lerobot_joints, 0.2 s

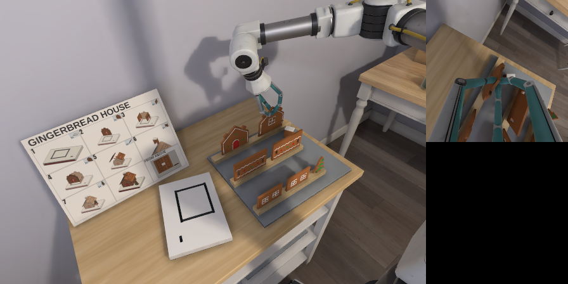R joints 89 41 -97 82 -107 103 51, 553 -315 132, -9 -45 -89, -98 20 0, 1, tips 0 -8 198, 2 6 198, -4 6 198. Torso joints 438. Base. Camera 124 320 691, 57 -45 -68, -68 -73 -9
{"j1.pos": 88.8, "j2.pos": 41.3, "j3.pos": -97.3, "j4.pos": 81.9, "j5.pos": -106.9, "j6.pos": 103.3, "j7.pos": 51.5, "grip.pos": 1, "thumb_x.pos": 0.0, "thumb_y.pos": -7.6, "thumb_z.pos": 197.9, "index_x.pos": 2.3, "index_y.pos": 5.8, "index_z.pos": 198.4, "middle_x.pos": -4.0, "middle_y.pos": 5.8, "middle_z.pos": 197.9, "t1.pos": 437.6, "forward.pos": 0.0, "left.pos": 0.0, "turn_left.pos": 0.0}

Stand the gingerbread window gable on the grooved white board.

{"j1.pos": 90.7, "j2.pos": 42.4, "j3.pos": -96.0, "j4.pos": 84.8, "j5.pos": -105.4, "j6.pos": 103.9, "j7.pos": 48.6, "grip.pos": 36, "thumb_x.pos": 0.0, "thumb_y.pos": 28.1, "thumb_z.pos": 180.2, "index_x.pos": -37.7, "index_y.pos": -21.5, "index_z.pos": 170.4, "middle_x.pos": 35.9, "middle_y.pos": -20.6, "middle_z.pos": 170.9, "t1.pos": 437.6, "forward.pos": 0.0, "left.pos": -0.1, "turn_left.pos": 0.0}
